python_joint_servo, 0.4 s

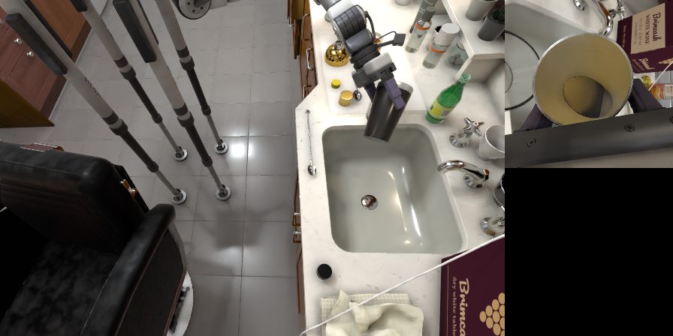R joints -22 82 83 108 121 46 -109, 728 -422 997, 37 -76 -54, 6 -56 83, 76. Torso joints 629. Camera 390 -857 1565, -4 48 -88, 99 -10 -9
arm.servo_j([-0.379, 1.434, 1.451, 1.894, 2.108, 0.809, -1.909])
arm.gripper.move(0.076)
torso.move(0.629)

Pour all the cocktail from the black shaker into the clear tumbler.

arm.servo_j([-0.422, 1.354, 1.442, 1.898, 2.098, 0.708, -1.911])
arm.gripper.move(0.067)
torso.move(0.633)
